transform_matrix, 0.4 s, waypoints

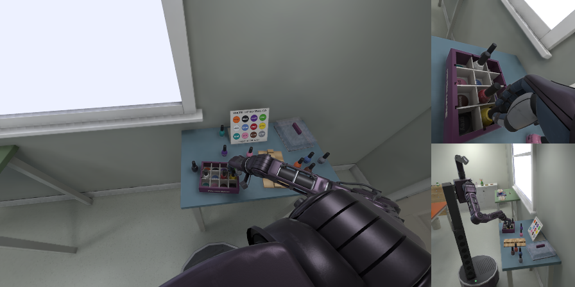R 371 -256 77, 1 -1 -100, 97 26 1, 10, tips 13 29 104, 20 51 105, 6 51 105, -8 35 47, -18 35 43. Base. Camera 116 -37 719, 54 -27 -80, -46 -89 0
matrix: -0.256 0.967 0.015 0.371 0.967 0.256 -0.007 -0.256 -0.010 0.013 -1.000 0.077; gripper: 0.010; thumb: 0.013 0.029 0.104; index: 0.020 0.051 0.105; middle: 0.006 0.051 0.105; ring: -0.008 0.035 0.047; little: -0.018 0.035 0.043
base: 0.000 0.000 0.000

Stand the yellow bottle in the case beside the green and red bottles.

matrix: -0.256 0.967 0.014 0.372 0.967 0.256 -0.007 -0.256 -0.010 0.012 -1.000 0.077; gripper: 0.017; thumb: 0.013 0.026 0.104; index: 0.020 0.054 0.105; middle: 0.006 0.056 0.105; ring: -0.008 0.035 0.048
base: 0.000 -0.001 0.000
